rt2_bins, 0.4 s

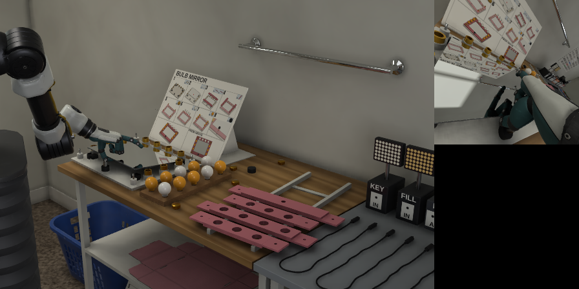R 463 -469 36, -8 -22 -97, -10 -97 22, 48, tips 16 30 109, 16 140 98, 7 45 63, -10 43 56, -21 42 51. Base. Camera -1468 -140 779, 89 -32 -34, -34 -94 -1

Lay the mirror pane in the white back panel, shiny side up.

0 128 128 120 135 123 126 134 128 128 128 128 128 128 128 128 128 128 128 128 128 128 128 128 128 128
